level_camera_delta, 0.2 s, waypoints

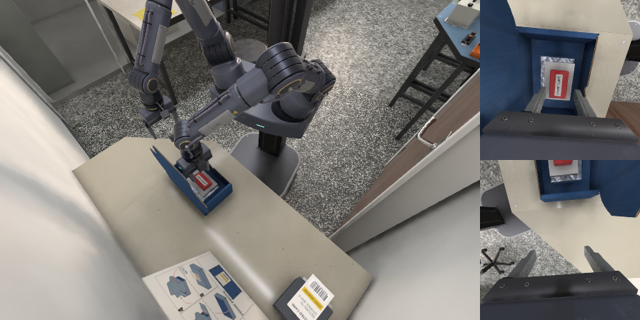R -309 692 585, 0 100 0, -71 0 -71, 96. L -169 747 414, 0 100 0, 72 0 70, 55. Base. Camera 839, -2 85 53, 100 3 0

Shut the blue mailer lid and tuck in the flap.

R500500500500500500500 L507452498500499500460 B500500500
